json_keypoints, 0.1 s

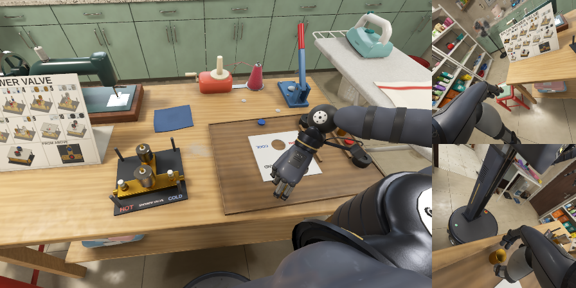R 254 -357 54, 0 0 -100, -30 95 0, 40, tips 15 20 124, 24 74 125, 6 74 125, -10 40 66, -22 39 59. L 291 466 314, 0 0 -100, -98 -18 0, 96, tips 15 12 123, 21 -106 124, 4 -106 125, -13 -107 122, -28 -104 102. Base. Head -30 50. Camera 117 -39 589, 56 -32 -77, -50 -87 0
{"right": {"points": [253.9, -357.5, 174.0, 262.6, -385.7, 54.0, 244.6, -328.8, 54.1], "thumb": [15.0, 19.5, 124.4], "index": [23.9, 74.3, 125.1], "middle": [6.5, 74.2, 125.2], "ring": [-9.9, 40.0, 65.9], "little": [-21.7, 38.8, 59.1]}, "left": {"points": [291.7, 465.7, 433.7, 234.2, 455.1, 313.9, 348.2, 476.4, 313.4], "thumb": [15.1, 12.1, 123.1], "index": [21.1, -105.7, 124.2], "middle": [4.0, -106.2, 125.3], "ring": [-12.5, -106.9, 121.6], "little": [-28.1, -104.4, 102.2]}, "base": [0.0, 0.0, 0.000], "head": [-0.525, 0.874]}

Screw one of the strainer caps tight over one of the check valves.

{"right": {"points": [253.7, -357.6, 171.5, 262.6, -385.8, 51.4, 244.6, -328.8, 51.5], "thumb": [15.1, 19.4, 124.4], "middle": [6.4, 74.2, 125.1], "ring": [-10.1, 40.1, 65.2], "little": [-21.5, 38.8, 59.1]}, "left": {"points": [291.6, 466.1, 433.5, 234.1, 455.4, 313.7, 348.2, 476.7, 313.3], "thumb": [15.0, 12.0, 123.1]}}
